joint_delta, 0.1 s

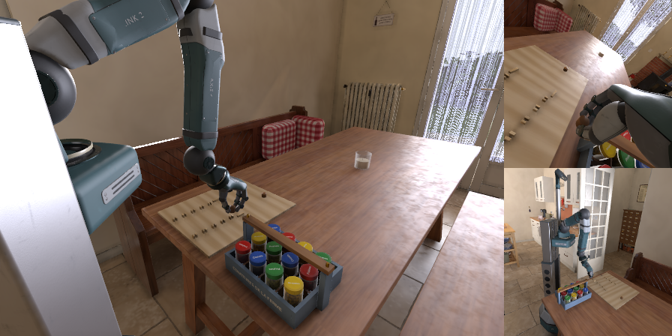R joints 39 55 135 -48 15, 384 -231 882, 12 10 -99, 64 -77 0, 13, tips 16 32 124, 24 62 125, 6 59 125. Torso joints 793. Base. Camera -298 -333 1303, 92 5 -39, 5 -100 -2

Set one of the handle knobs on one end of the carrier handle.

R564454512535497487t501516495i499490497m500491496 B500500500
